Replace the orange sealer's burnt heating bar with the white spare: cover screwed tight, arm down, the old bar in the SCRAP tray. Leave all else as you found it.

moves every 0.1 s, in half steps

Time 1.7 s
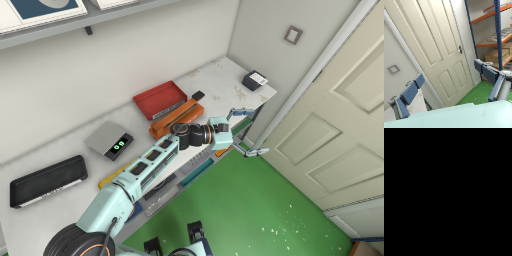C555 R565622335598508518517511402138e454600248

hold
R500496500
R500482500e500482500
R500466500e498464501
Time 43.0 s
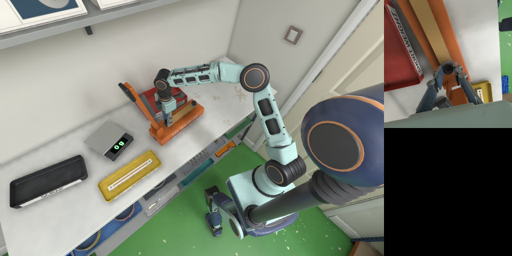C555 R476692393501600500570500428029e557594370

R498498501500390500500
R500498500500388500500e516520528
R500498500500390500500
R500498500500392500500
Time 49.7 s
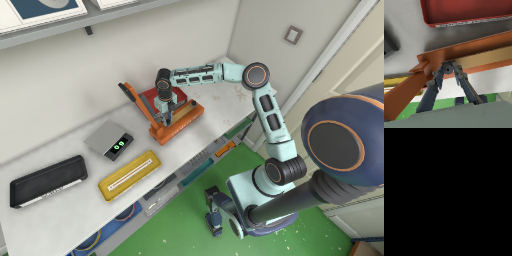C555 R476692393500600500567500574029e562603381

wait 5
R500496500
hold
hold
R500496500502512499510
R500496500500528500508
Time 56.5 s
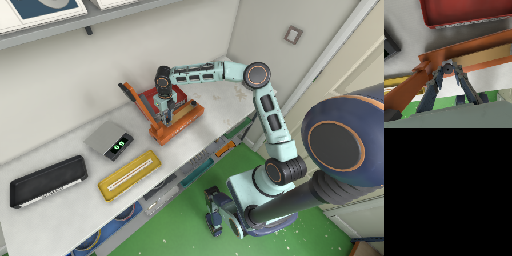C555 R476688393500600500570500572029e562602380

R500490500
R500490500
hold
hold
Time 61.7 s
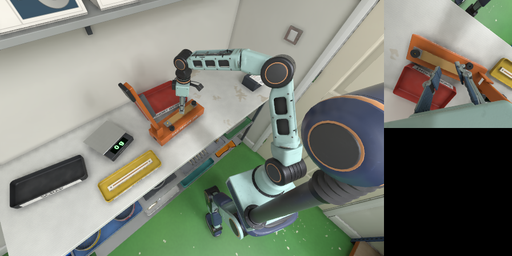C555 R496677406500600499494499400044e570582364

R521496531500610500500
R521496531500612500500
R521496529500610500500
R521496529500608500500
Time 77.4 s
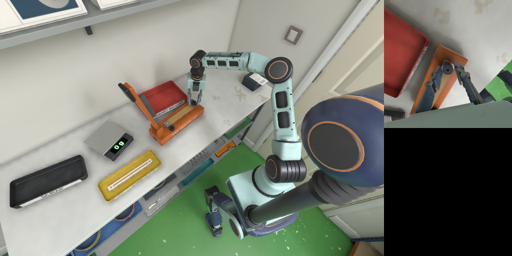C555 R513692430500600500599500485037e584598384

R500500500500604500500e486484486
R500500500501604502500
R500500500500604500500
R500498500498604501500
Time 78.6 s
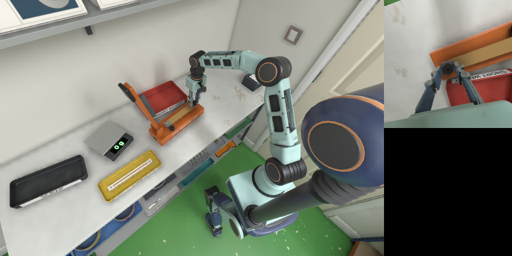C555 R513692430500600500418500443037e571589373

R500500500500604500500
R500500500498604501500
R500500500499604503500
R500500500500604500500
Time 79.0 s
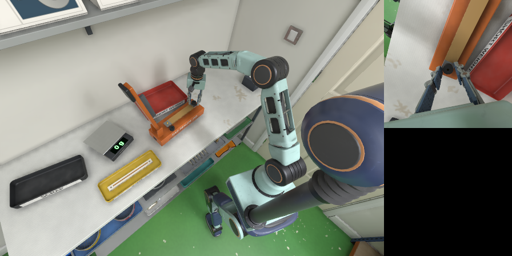C555 R513692431500600499402500518037e566588369

R500500500500604500500
R500500500500604500500
R502502499500604500500
R500502500500604500500
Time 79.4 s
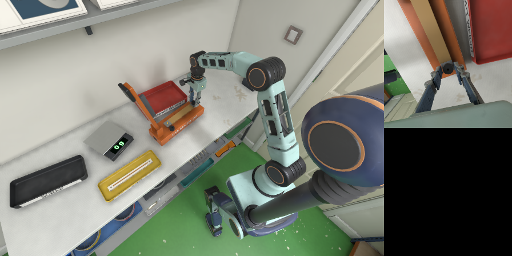C555 R513692430500600500445500583037e561587365

R500500500500604500500e484500491
R500500500500604500500
R500500500498604501500
R499500498498602501500
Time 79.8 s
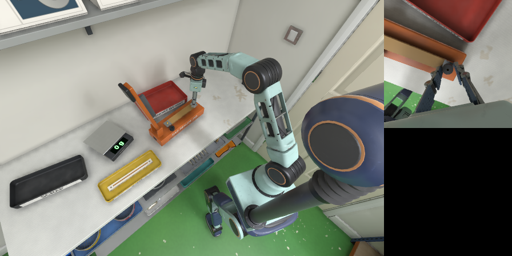C555 R513692430500600500520500598037e557587363

R500500500500604500500
R500500500499596498500
R500500500499560498500
R500502500500520500500
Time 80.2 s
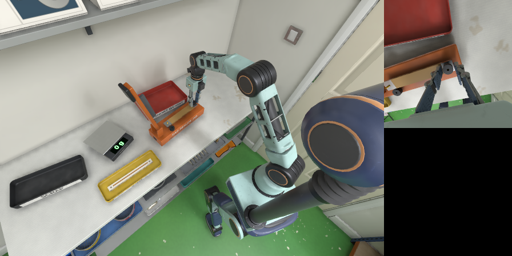C555 R512692430500600500575500566037e553588360

hold
hold
R500498500500488500488
R500498500500470500500
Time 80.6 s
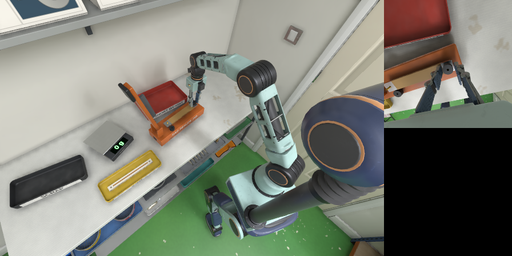C555 R513692430500600500574500567037e553587360

R500500500500440500500
R500500500500412500500
R501500502502398499500
R501500502503396501500
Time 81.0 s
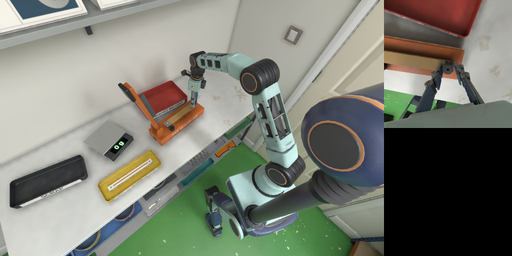C555 R513692430500600500523500597033e557587362

R500500500500396500500
R500500500500396500500e526502518
R500498500500394500500
R500498500500394500500
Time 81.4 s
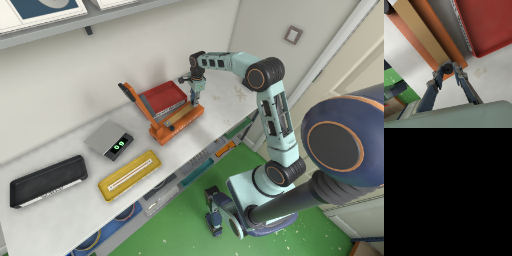C555 R513692430500600500447500585029e562587366

R500498500500396500500
R500498500500396500500
R500498500500394500500
R500498500500396500500
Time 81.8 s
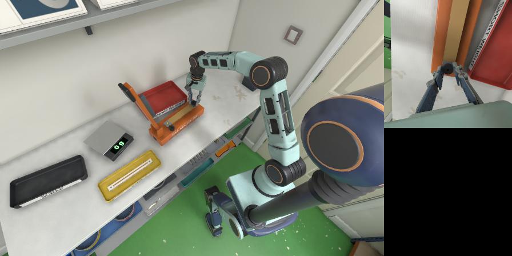C555 R513692430500600500402500522029e566588369

R500498500500396500500
R500498500500398500500e526506518
R500498500500394500500
R500498500500396500500
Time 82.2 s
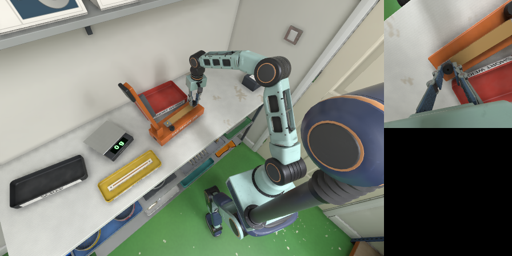C555 R513692430500600500416500446029e571589373

R500498500500396500500
R500498500502394499500
R500498500502394499500
R500498500500394500500
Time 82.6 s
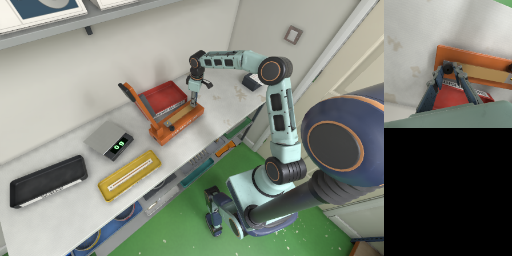C555 R512692430500600500480500402029e575591376

R500498500500398500500e526514518
R500498500500396500500
R501496502500394500500
R501496502502394499500
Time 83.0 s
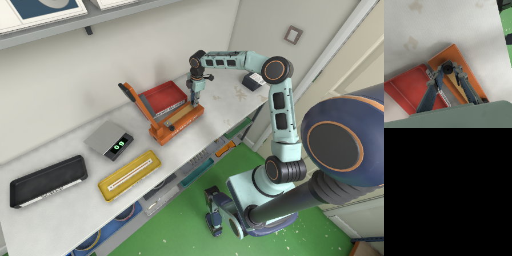C555 R512692430500600499555499416029e580594380

R501496502502394499500
R501496502500396500500
R501496502500396500500
R501496502500396500500e522520520
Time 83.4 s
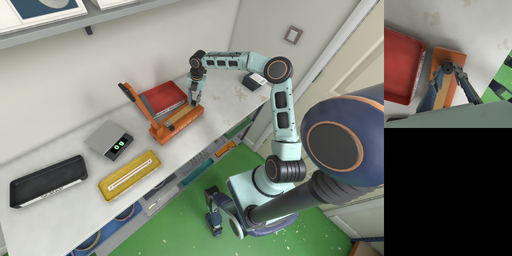C555 R513692430500600500598500482029e583597384

R501496502500398500500
R501496502500402500500
R501496502503440501500
hold
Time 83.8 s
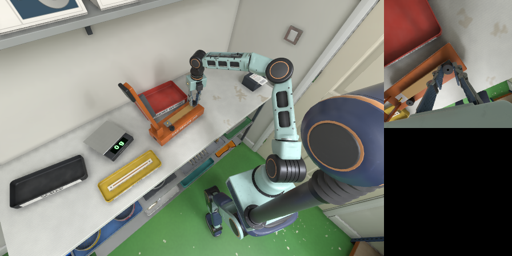C555 R513692430500600500589500545029e587601387

R501496502500496500500
hold
hold
R500500500500500500500
hold
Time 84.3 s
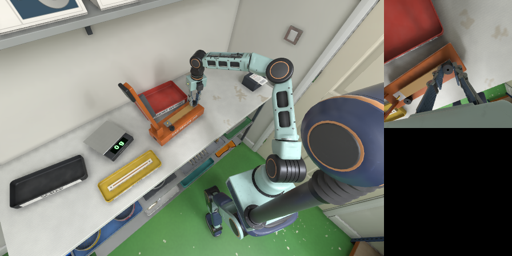C555 R513692430500600499588500547029e587601387

hold
hold
R501498502500514500510
R501496502500532500508
R500498500501562502500
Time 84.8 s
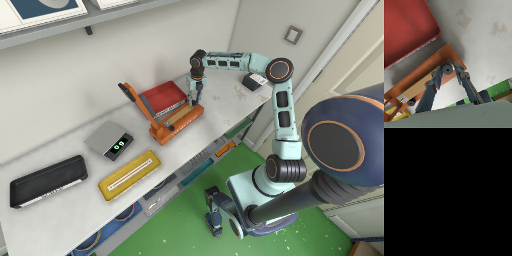C555 R513692431500600499593500537037e586600387

R499500498501590502500
R499500498500602500500
R500500500500606500500
R500500500498604501500
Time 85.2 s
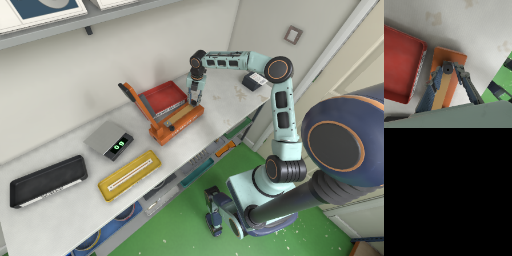C555 R513692430500600500594500466037e582596382

R500500500498604501500e485488486
R500500500500604500500
R500500500500604500500
R499500498500604500500
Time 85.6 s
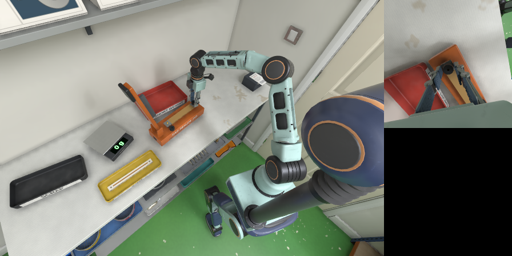C555 R513692430500600500542500409037e578593379

R500500500500606500500
R500500500498604501500
R500500500498604501500
R500500500500604500500e485492486
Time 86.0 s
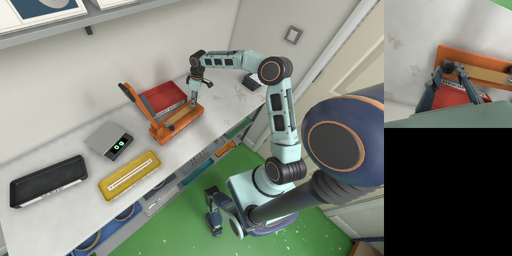C555 R513692431500600499464499407037e574590375

R499500498500604500500
R500500500500606500500
R500500500500604500500
R500500500500604500500
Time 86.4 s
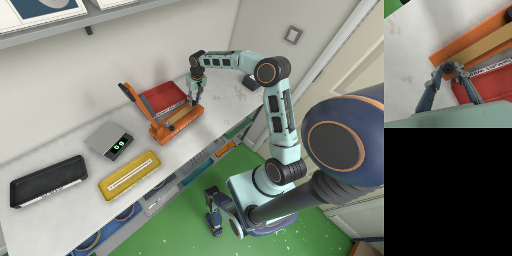C555 R512692430500600500413500451037e569588371

R502500499500606500500
R500500500500604500500
R500500500500604500500
R500500500500604500500
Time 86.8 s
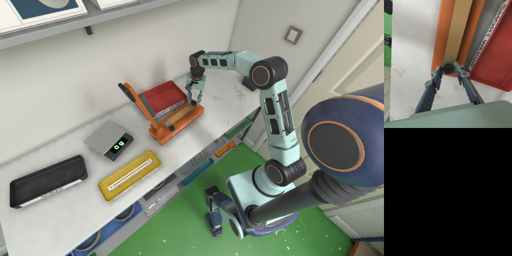C555 R513692430500600500404500528037e565587368

R500500500501604502500
R500500500501602502500
R500500500498604501500e484500491
R500500500498604501500
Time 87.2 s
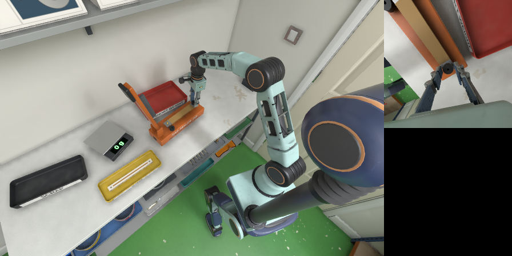C555 R513691430500600500462500592037e560587365

R500502500500604500500
R499500498499602498500
R500500500499604498500
R500500500500604500500
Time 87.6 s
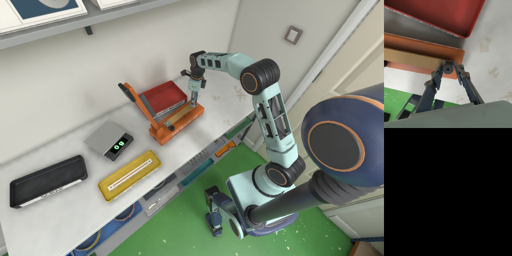C555 R513691431500600500539500592037e556587361

R500500500500596500500
R500500500500560500500
hold
hold
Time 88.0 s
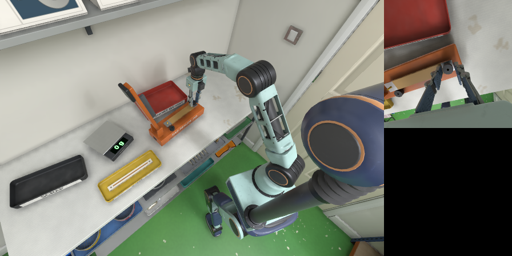C555 R513691430500600500576500565037e553587359

hold
R500500500500488500489
R500500500500472500500
R500500500500440500500
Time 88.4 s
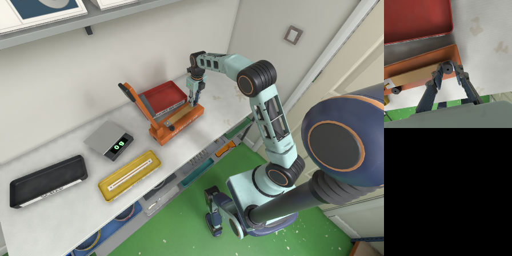C555 R513691430500600500569500572029e553587360

R500500500500410500500
R500500500500396500500e528498518
R500500500500396500500
R500500500500394500500
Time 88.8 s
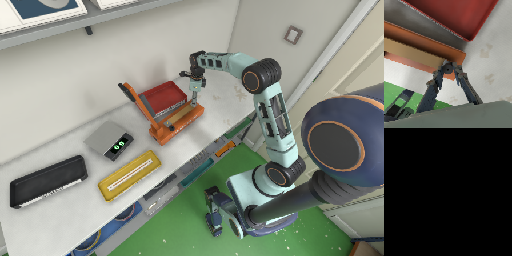C555 R513691430500600500504500600029e558587363

R500500500500394500500
R500498500501396502500
R500498500501398502500
R500498500500396500500
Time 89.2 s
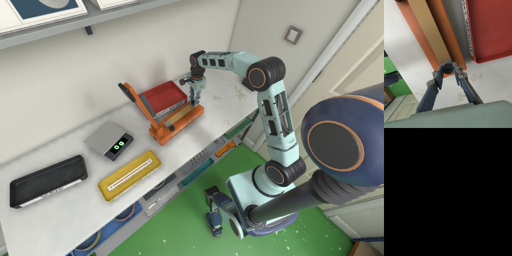C555 R513692431500600500432500573029e562587366

R500498500500394500500
R499498498500394500500
R499498498500396500500
R500498500500394500500e528504518
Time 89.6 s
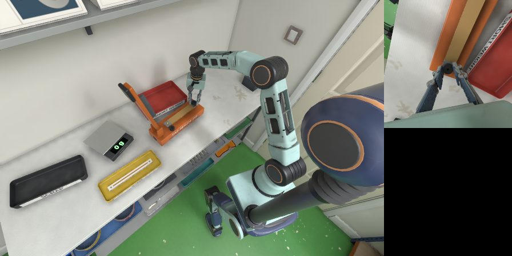C555 R513692431500600500400500502029e566588369

R500498500500396500500
R502498499500396500500
R502498499500396500500
R502498499500394500500
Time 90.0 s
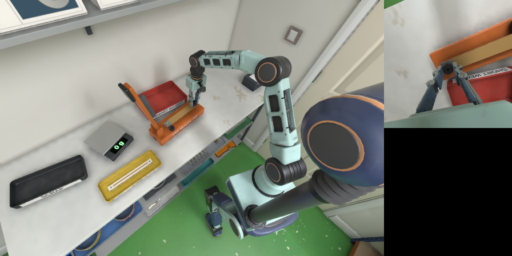C555 R512692430500600500428500431029e571589373

R502498499500394500500
R502498499500398500500
R502498499500396500500
R502498499502394499500e524514519
